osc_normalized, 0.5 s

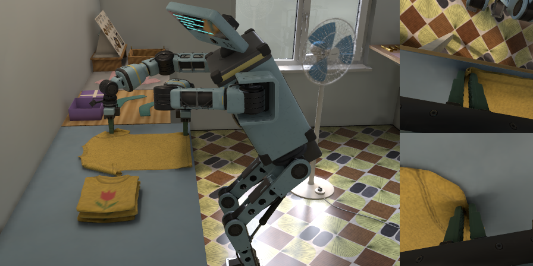R 659 -180 15, 1 8 -100, 0 -100 -8, 11. L 307 -135 14, 1 4 -100, 1 100 4, 9. Base. Camera 355 1797 853, -6 -92 -40, -100 6 0

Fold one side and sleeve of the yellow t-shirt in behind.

[0.001, 0.006, 0.001, -0.002, 0.008, -0.002, 0.84, 0.003, 0.002, 0.001, 0.002, -0.004, -0.006, 0.86, 0.000, 0.000, 0.000]
